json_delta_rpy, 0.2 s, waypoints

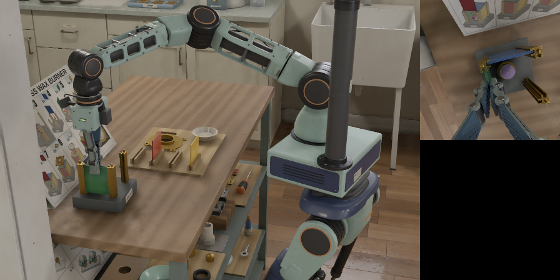R 458 442 124, 0 0 -100, 35 -94 0, 3. Base. Camera -626 1504 882, 51 -75 -42, -83 -56 -1

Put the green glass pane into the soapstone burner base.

{"arm": {"position": {"x": 0.1, "y": 0.0, "z": 1.1}, "rotation": {"roll": 0.0, "pitch": -0.1, "yaw": 0.0}, "grip": 0.11}, "base": {"forward": 0.1, "left": -0.5, "turn_left": 0.0}}
